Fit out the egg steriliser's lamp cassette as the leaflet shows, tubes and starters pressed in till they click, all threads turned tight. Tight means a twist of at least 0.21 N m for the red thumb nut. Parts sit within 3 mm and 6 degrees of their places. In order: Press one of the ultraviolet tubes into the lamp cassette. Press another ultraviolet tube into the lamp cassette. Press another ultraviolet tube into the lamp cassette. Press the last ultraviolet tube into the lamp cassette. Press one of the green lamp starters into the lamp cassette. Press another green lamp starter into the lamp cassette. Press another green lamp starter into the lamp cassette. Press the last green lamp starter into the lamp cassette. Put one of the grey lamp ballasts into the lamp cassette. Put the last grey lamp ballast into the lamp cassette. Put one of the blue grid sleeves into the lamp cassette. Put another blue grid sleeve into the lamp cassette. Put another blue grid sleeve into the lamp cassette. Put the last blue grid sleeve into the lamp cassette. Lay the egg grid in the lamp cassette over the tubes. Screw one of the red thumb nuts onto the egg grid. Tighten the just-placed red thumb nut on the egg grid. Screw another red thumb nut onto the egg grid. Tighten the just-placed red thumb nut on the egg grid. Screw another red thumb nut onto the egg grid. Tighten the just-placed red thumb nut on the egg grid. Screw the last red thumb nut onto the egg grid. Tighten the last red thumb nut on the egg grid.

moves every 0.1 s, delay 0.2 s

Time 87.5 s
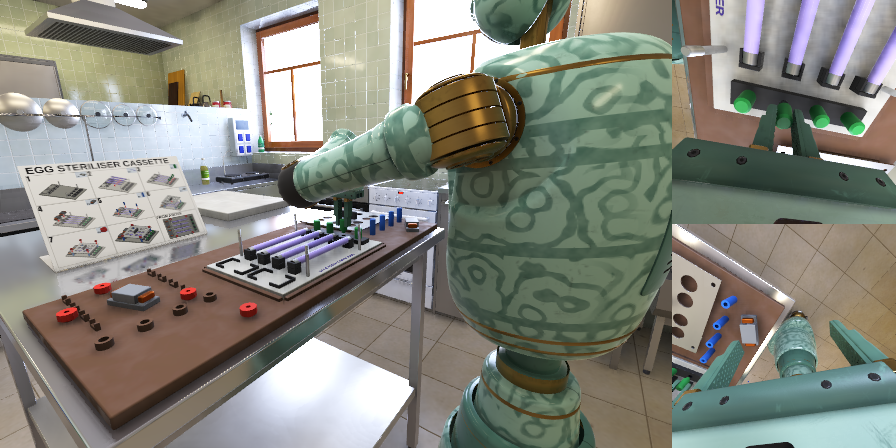C515 R585530529500600500599500513110e657473515 L504562478500600500420500560019e484522410

L500512500
L500511500
hold
hold
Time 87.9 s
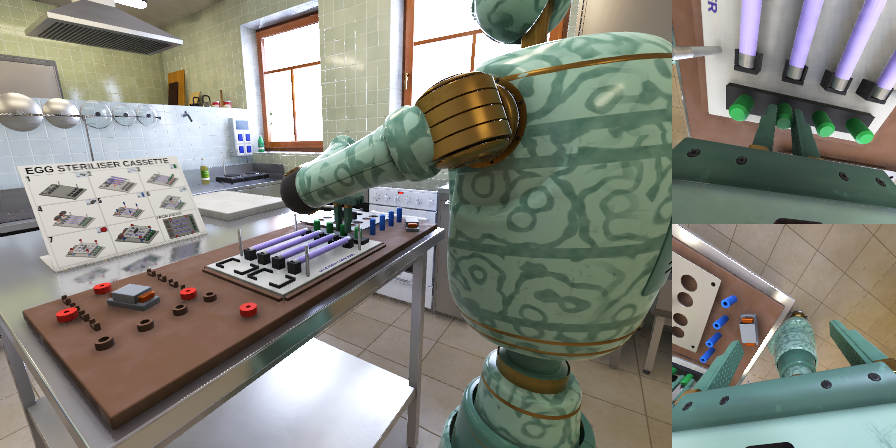C515 R586530529500600501599500513110e657473515 L504565477500600501420499560019e485525409

hold
L500506500
L500501500
L500499500e501502500
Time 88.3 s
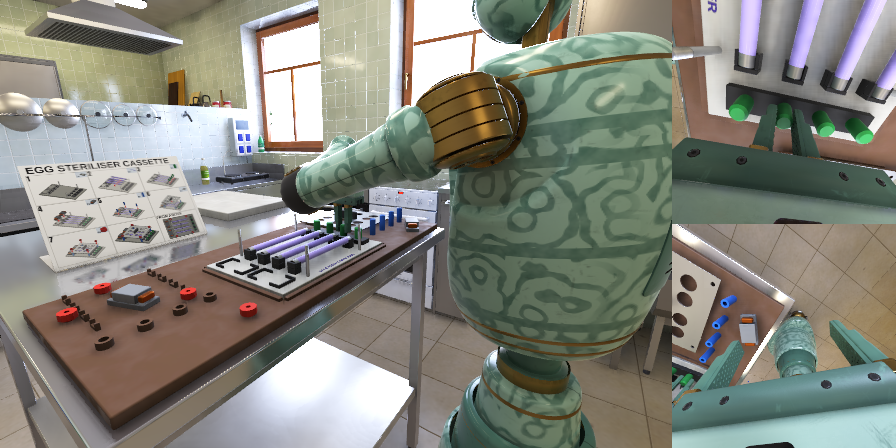C515 R586530529500600501599500513110e657473515 L504565477499600501420499560019e485525409

L500498500
hold
hold
hold
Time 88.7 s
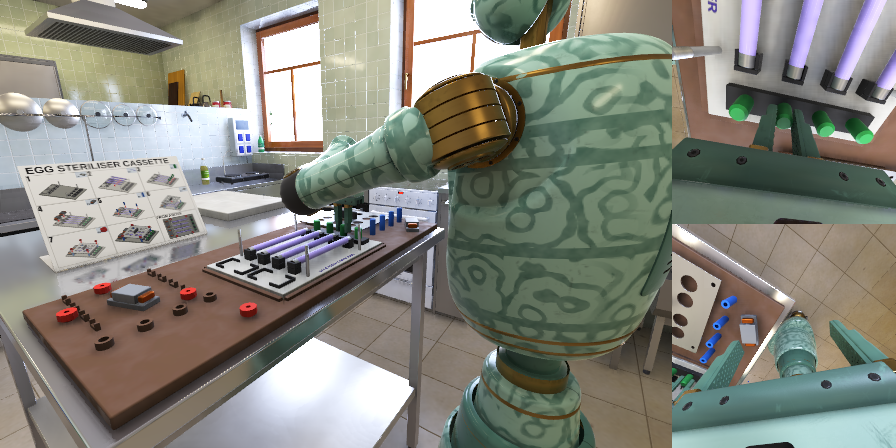C515 R585530529500600500599500513110e657474515 L504565477499600500420499560019e485525409

L500497500500500500516
hold
L500495500
L500492500
L499483499
L497474497500501500500
L488476489499504500500
L476480481499507500500
